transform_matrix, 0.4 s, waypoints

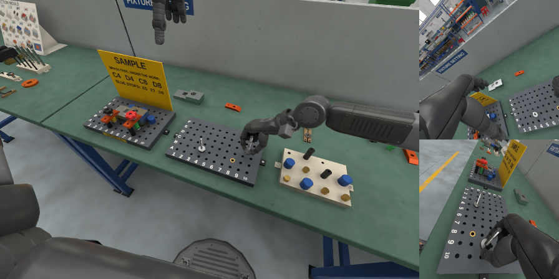R 431 -45 80, -21 12 -97, 50 87 0, 10, tips 15 29 124, 15 63 125, 7 44 63, -9 41 57, -21 41 51. L 429 166 429, 0 0 -100, -100 0 0, 96, tips 15 12 123, 21 -106 124, 4 -106 125, -13 -107 122, -28 -104 102. Base. Head 12 50. Camera 75 16 541, 62 13 -77, 20 -98 0
right matrix: -0.843 0.495 -0.211 0.431 0.481 0.869 0.116 -0.045 0.241 -0.003 -0.971 0.080; gripper: 0.010; thumb: 0.015 0.029 0.124; index: 0.015 0.063 0.125; middle: 0.007 0.044 0.063; ring: -0.009 0.041 0.057; little: -0.021 0.041 0.051
left matrix: 0.001 -1.000 -0.003 0.429 -1.000 -0.001 0.002 0.166 -0.002 0.003 -1.000 0.429; gripper: 0.096; thumb: 0.015 0.012 0.123; index: 0.021 -0.106 0.124; middle: 0.004 -0.106 0.125; ring: -0.013 -0.107 0.122; little: -0.028 -0.104 0.102
base: 0.000 0.000 0.000
head: 0.205 0.870

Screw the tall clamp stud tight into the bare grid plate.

right matrix: -0.908 0.349 -0.231 0.413 0.339 0.937 0.080 0.003 0.244 -0.005 -0.970 0.059; gripper: 0.000; thumb: 0.017 0.051 0.117; index: 0.018 0.042 0.117; middle: 0.007 0.045 0.063; ring: -0.010 0.043 0.056
left matrix: 0.001 -1.000 0.000 0.429 -1.000 -0.001 0.000 0.167 0.000 0.000 -1.000 0.429
head: 0.203 0.869
